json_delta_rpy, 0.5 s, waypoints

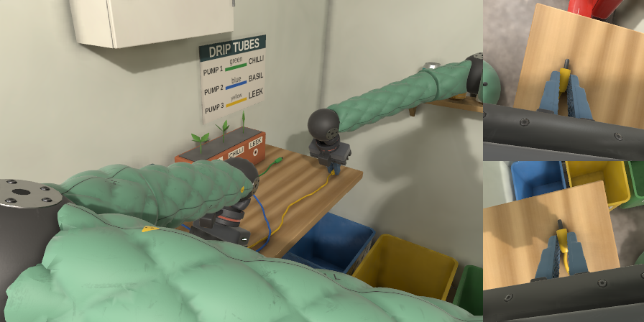R 687 -367 17, 3 -51 -86, -100 -6 0, 12. L 652 233 17, -3 50 -86, 100 6 0, 12. Base. Camera 236 611 541, 58 -69 -43, -76 -65 0

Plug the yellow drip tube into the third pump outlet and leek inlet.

{"right": {"position": {"x": 33.5, "y": 19.5, "z": 61.1}, "rotation": {"roll": 0.4, "pitch": -0.2, "yaw": 32.0}, "grip": 0.00}, "left": {"position": {"x": 35.9, "y": -23.7, "z": 61.6}, "rotation": {"roll": 0.2, "pitch": -0.5, "yaw": -32.4}, "grip": 0.00}}
